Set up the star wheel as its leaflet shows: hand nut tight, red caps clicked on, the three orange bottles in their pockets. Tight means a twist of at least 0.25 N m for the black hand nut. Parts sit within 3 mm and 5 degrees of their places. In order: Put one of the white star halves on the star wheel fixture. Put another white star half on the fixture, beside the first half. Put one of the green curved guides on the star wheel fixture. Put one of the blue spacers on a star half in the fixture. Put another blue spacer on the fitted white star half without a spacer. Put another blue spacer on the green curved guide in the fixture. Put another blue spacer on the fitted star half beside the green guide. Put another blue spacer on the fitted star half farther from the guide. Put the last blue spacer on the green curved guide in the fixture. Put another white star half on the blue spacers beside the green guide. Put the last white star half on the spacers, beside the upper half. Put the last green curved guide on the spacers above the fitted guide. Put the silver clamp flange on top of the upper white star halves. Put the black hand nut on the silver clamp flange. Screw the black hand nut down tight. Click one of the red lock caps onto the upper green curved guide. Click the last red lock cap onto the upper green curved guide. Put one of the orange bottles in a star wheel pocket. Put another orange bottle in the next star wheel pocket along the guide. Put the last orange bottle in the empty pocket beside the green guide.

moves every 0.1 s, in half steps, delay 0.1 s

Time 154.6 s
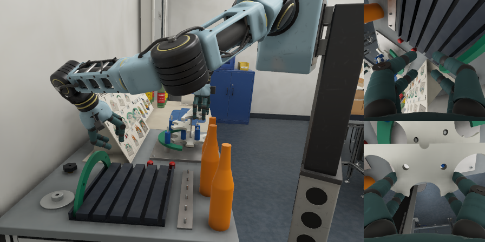C517 R522576513500600500523500597085t519450631i519551632m481545632r481456632e568490565 L448575425532586539415544471024t518520631i519480631m481480631r481520631e498515369

R531508530500470500500t499510500i501484501m501495500r501505500 L462508460493532538500
R520504519500480500500t499513500i501481500m501493500r501507500 L463508462493532538500
R512502512i501480500m501492500r501508500 L462508460493530538500
R507500506502496499500t499511501i501483501m501493500r501507500 L462508460493530538500
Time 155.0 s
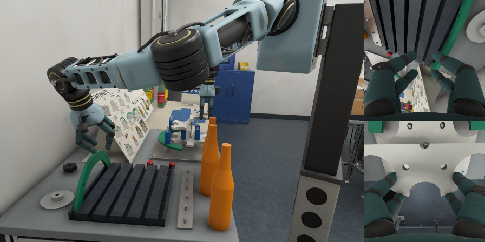C517 R527577518500600499506501600084t519451631i519551631m481545632r481456632e573488568 L441577419519593531404524487024t518520631i519480631m481480631r481520631e498512368

Rt499509501i501485501m501495500r501504500 L463508462494530536500
Rt499508501i501487501m501498500r501501500 L467506467495526533500
Rt499508501i501488501m501499500r501501500 L475504474497520526500
Ri501487501m501498500r501502500 L486502484497512517500
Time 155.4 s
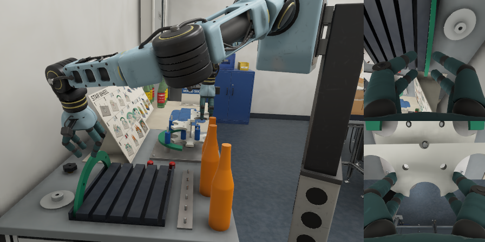C517 R527577518500600500505500600085t519450631i519551631m481545632r481456632e574488568 L434579412506596527400505502024t518520631i519480631m481480631r481520631e499511365

Rt499511500i501484501m501496500r501504500
Rt500512500i501482501m501494500r501506500
Rt500511500i501483501m501493500r501506500
Rt500510501i501484501m501495500r501505500
Rt499509501i501487501m501497500r501502500
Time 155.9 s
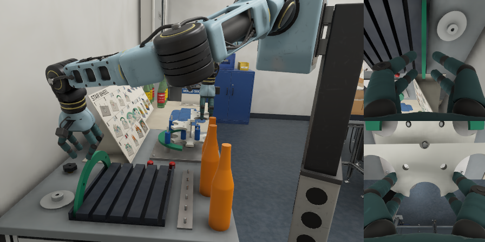C517 R527577518500600500505500600085t519450631i519551631m481545632r481456632e573488568 L432579411501597525400500506024t518520631i519480631m481480631r481520631e499510364

R504500500t499507501i501490501m501500500r501499500 L504500498
R506506499500500504500t499506501i501490501m501501500r501499500 L503506497
R509516500501502506500t499507501i501489501m501499500r501500500 L504514494
R509536500t499510500i501484501m501496500r501504500 L506530493502500499500
R509552500t499513500i501480500m501492500r501508500 L506544493
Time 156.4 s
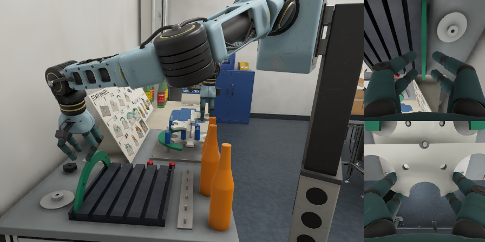C517 R527579518498600500506500600085t519450631i519552631m481545632r481455631e574489569 L432580410502597525400500506024t518520631i519480631m481480631r481520631e499510364

R506558499t500514500i501479500m501490500r501509500 L504554498
R503550501t500511501i501482501m501492501r501507501 L503554505t500495500i500506500m500505500r500495500
R503538501t500509501i501486501m501496500r501503500 L503546507
R503526501t499507501i501489501m501499500r501500500 L504536509m500505500r500495500
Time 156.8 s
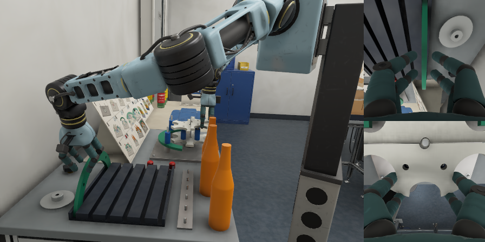C517 R528588518498600500506500600085t519450631i519551631m481545632r481456632e573493567 L432589410502596526400501506020t518518631i519482631m481482631r481518631e499514367

R504516500i501490501m501500500r501499500 Lt500495500i500506500m500505500r500495500
R504506500t499508501i501488501m501498500r501502500 Lt500495500i500506500m500505500r500495500
Rt499511500i501484501m501495500r501505500 L503502501i500506500m500505500r500495500
Rt500513500i501481500m501493500r501507500 Lt500495500i500506500m500505500r500495500
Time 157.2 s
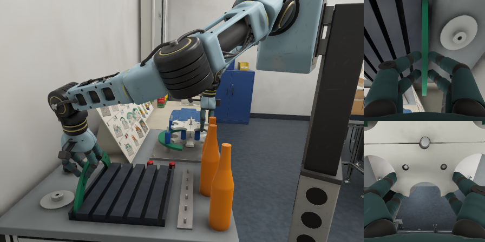C517 R528590518498600500506500600085t519450631i519551631m481545632r481455632e572495567 L432593411502596526400500506008t518513631i519488632m481487631r481513631e499516369

Ri501481500m501493500r501507500 Lt500499500i500502499m500501500r500499500
Rt500510501i501484501m501495500r501505500 Lt500490496i500517492m500515493r500485493
Rt499508501i501488501m501498500r501501500 Lt500481489i500531480m500529482r500471482
Rt499506501i501491501m501501500r501498500 Lt500474484i500539471m500537473r500463473
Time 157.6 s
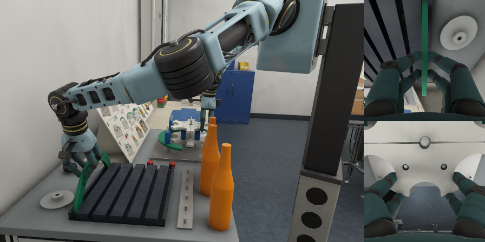C517 R528591518498600500506500600085t519450631i519551631m481545632r481456631e572495567 L432593411502597526400500506005t518511631i519490632m481490631r481511631e499516369

R503502501t500503500i501495500r500499500 L504492500t500476485
R503504501t500501500i500499500m500499500r500501500 L504480500i500537472
Rt500498500i500502500m500502500r500499500 L504456500r500465475
R503500501t500496500i500504500m500504500r500496500 L504428500e498462472
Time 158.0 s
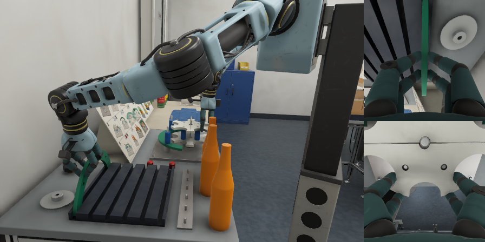C517 R528591518498600500506500600087t519449631i519553631m481546632r481455631e573495567 L433592411502597526400500506003t518510630i519491631m481490630r481510630e499516368

R503490501t500490500i500510500m500513500r500486500 L511402499
R503476501t500490500i500511500m500516499r500483499 L522382499
R502454499t500494500i500505500m500511499r500488499 L533376500
R498428496500502500500t500499500i500499500r500495499 L542380505502498495500
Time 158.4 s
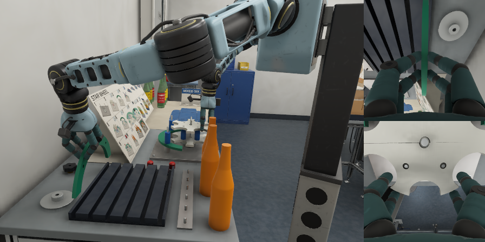C517 R528589518498600500506500600107t519439631i519562631m481558632r481442631e573495567 L434576411501597526400500505003t518510630i519491631m481490630r481510630e500508362

R485416487500508500500i500497500m500501500 L546404514502494486500
R464416475500518500500e473460490 L552436527504486476500
R440430460500530500500t500512500i500489500m500488500r500512500 L552466540505480467500
R418442447499538498500t500513500i500488500r500513500 L553488548506476460500
